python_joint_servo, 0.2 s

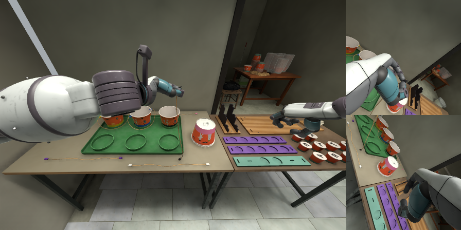R joints 67 100 -38 124 86 -46 -8, 590 -480 1083, 21 -22 -95, 82 58 5, 9, tips 24 37 133, 26 80 135, 8 54 93. L joints 108 48 -70 138 34 -72 148, 641 -24 1234, 38 -85 -37, -89 -45 11, 0, tips 25 -44 133, 28 -69 135, 9 -56 79. Torso joints 443. Base. Head 0 35. Camera 222 2 1415, 82 0 -57, 0 -100 0
right.servo_j([1.161, 1.752, -0.666, 2.162, 1.499, -0.798, -0.147])
right.gripper.move(0.009)
right.move_thumb(0.024, 0.037, 0.133)
right.move_index(0.026, 0.080, 0.135)
right.move_middle(0.008, 0.054, 0.093)
left.servo_j([1.883, 0.838, -1.215, 2.416, 0.601, -1.257, 2.592])
left.gripper.move(0.000)
left.move_thumb(0.025, -0.044, 0.133)
left.move_index(0.028, -0.069, 0.135)
left.move_middle(0.009, -0.056, 0.079)
torso.move(0.443)
base.move(0.000, 0.000, 0.000)
head.move(0.002, 0.610)

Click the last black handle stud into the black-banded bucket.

right.servo_j([1.165, 1.755, -0.660, 2.167, 1.488, -0.799, -0.166])
right.gripper.move(0.010)
left.servo_j([1.854, 0.896, -1.151, 2.442, 0.541, -1.229, 2.689])
left.move_thumb(0.026, -0.052, 0.130)
left.move_index(0.029, -0.062, 0.131)
left.move_middle(0.009, -0.056, 0.078)
